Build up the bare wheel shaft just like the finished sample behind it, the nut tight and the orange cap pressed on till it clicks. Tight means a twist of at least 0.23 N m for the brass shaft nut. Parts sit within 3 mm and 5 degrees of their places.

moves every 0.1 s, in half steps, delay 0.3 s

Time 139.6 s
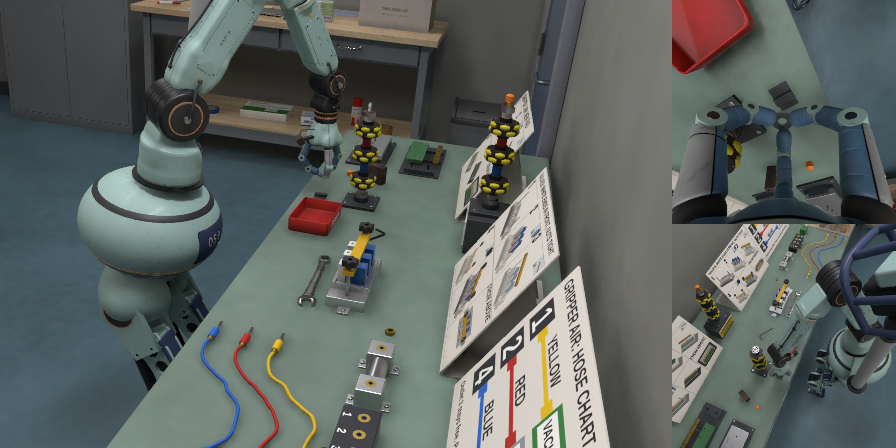C525 R500674699502600502470499595018t500482633i513508633m485509633e459542664

R517402495512500480500
R521402494507500485500
R528404493500502498500
R538406495494502511500
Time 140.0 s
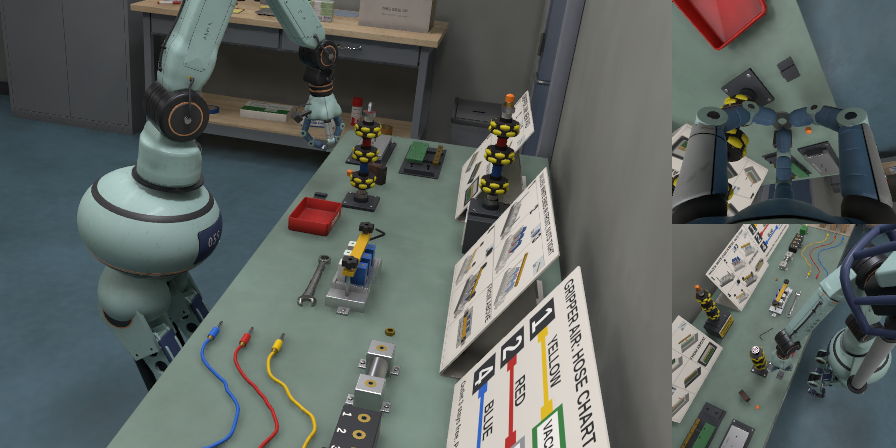C525 R502654699517598511470495595018t500482633i513508632m484509632e442533652

R548410495488500520500
R556416492485500524500
R565432490487500524500
R570452486490500521500
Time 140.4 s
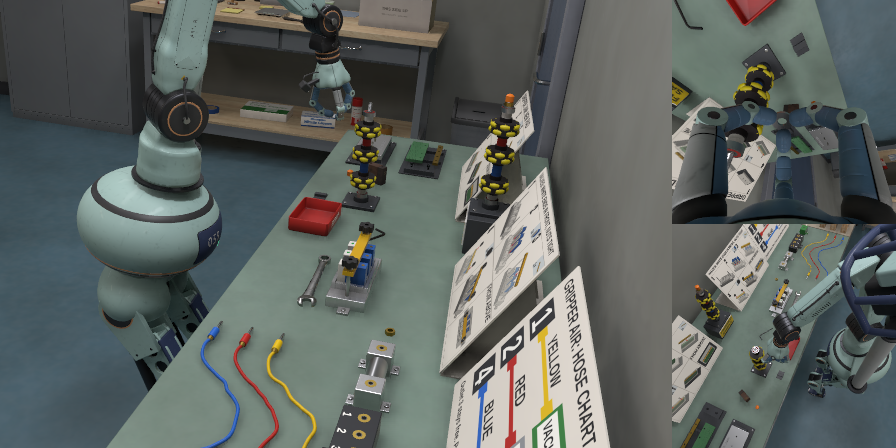C525 R508632697520597512471494595018t500482633i513508632m484508632e433531646

R561478487491500515500
R544502492495500507500
R523510496
Rt500513490i485490488m518490486
